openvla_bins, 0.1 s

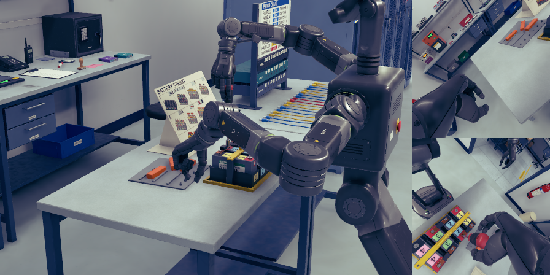R 81 -162 2030, 9 81 58, -29 58 -76, 45, tips 15 17 124, 24 76 125, 6 77 125, -10 40 66, -22 39 60. L -39 107 1563, 0 95 31, 81 18 -55, 6, tips 16 -32 124, 16 -62 126, 6 -43 74, -10 -40 66, -22 -39 59. Base. Camera 792, 0 -95 -31

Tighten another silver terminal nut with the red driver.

128 128 128 128 142 132 72 128 133 128 128 123 128 128 123 128 128 128 128 128 128 128 128 128 128 128 128 128 16 128 128 128 128 128 128 128 128 128 128 128 128 128 128 128 128 128 128
